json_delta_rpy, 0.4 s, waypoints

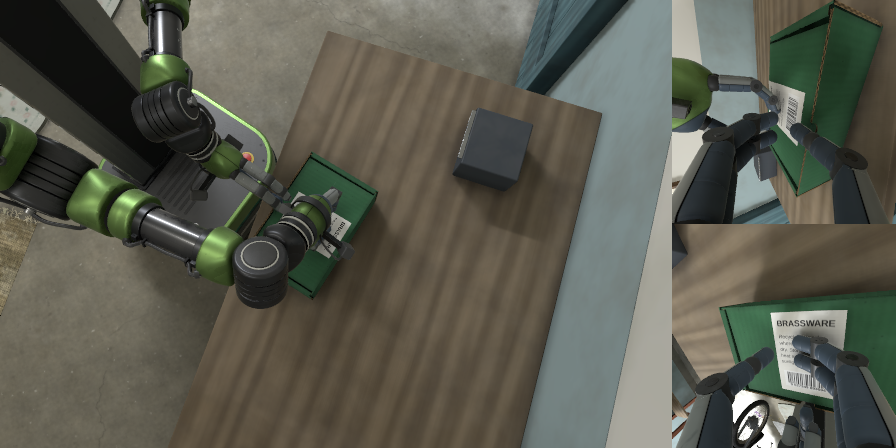R 567 13 96, 1 34 -94, 3 -94 -34, 20, tips 0 -20 145, 12 18 147, -12 18 147. L 479 -10 105, 90 3 -43, -43 -1 -90, 13, tips 0 15 145, 12 -14 146, -12 -14 147. Base. Camera 695 -127 929, -12 16 -98, 82 57 -1

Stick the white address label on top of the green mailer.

{"right": {"position": {"x": 15.3, "y": -10.7, "z": 3.7}, "rotation": {"roll": -11.6, "pitch": 0.3, "yaw": 0.4}, "grip": 0.38, "thumb": {"thumb_x": 0.0, "thumb_y": 0.7, "thumb_z": 0.3}, "index": {"index_x": 0.0, "index_y": 27.3, "index_z": 3.7}, "middle": {"middle_x": 0.0, "middle_y": 25.8, "middle_z": 3.8}}, "left": {"position": {"x": -40.8, "y": -5.7, "z": -25.5}, "rotation": {"roll": -0.3, "pitch": 1.4, "yaw": 0.5}, "thumb": {"thumb_x": 0.0, "thumb_y": -0.1, "thumb_z": 0.0}, "index": {"index_x": 0.0, "index_y": -0.5, "index_z": -0.1}, "middle": {"middle_x": 0.0, "middle_y": 0.1, "middle_z": 0.3}}}
